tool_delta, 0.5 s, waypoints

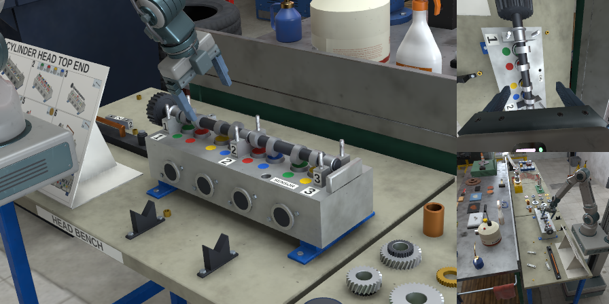R -85 500 1315, 28 92 27, 67 -38 64, 96. Base. Camera 712, -4 43 90, 100 9 0

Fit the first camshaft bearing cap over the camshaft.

R681590528518498524500 B500500500
